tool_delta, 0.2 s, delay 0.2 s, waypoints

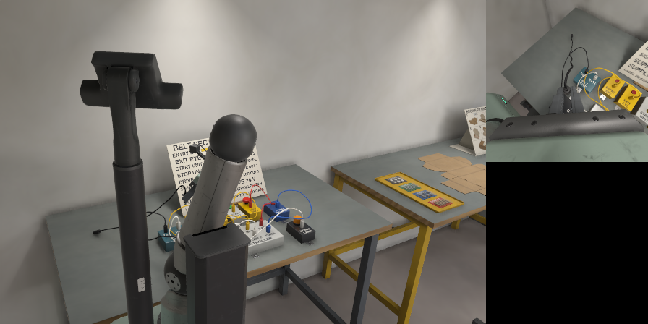R -157 627 1170, -60 78 17, 27 0 96, 13. Base. Camera 882, 1 39 92, 100 -3 0

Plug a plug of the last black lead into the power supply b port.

R438499527500499500487
